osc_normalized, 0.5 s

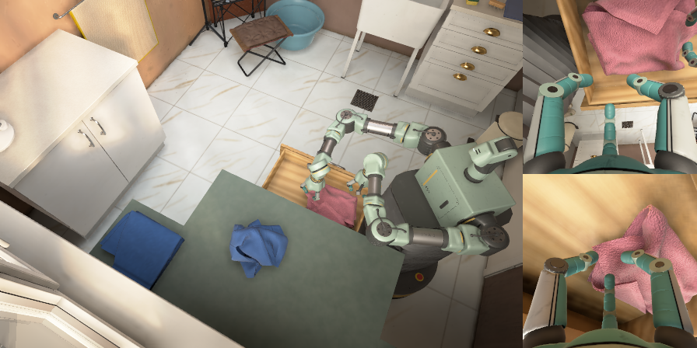R 506 -243 734, 0 1 -100, -90 44 1, 38, tips 0 -28 147, 23 14 147, -24 13 146. L 319 -162 849, 0 0 -100, 97 -26 1, 56, tips 0 36 146, 31 -18 147, -31 -18 146. Base. Camera 906 403 2183, -10 -48 -87, -98 21 0

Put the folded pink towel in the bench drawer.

[-0.005, 0.004, -0.049, 0.000, 0.000, 0.000, 0.47, 0.000, 0.000, 0.000, 0.000, 0.000, 0.000, 0.000, 0.000, 0.000, 0.000, 0.000, 0.000, 0.000, 0.000, 0.000, 0.21, 0.000, 0.000, 0.000, 0.000, 0.000, 0.000, 0.000, 0.000, 0.000, 0.000, 0.000, 0.000]
